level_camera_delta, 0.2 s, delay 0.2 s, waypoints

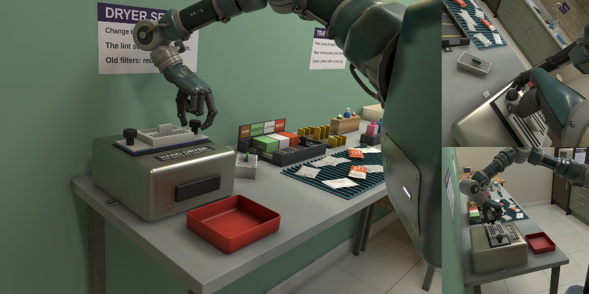R -47 216 871, 3 100 0, 93 -3 -36, 37, tips 15 21 124, 24 73 125, 6 73 125, -10 40 66, -21 39 59. Base. Camera 372, 2 30 95, 100 -8 0

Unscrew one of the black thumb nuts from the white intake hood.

R498500502503612499501t500500500i500501500m501500500l500500500 B500500500
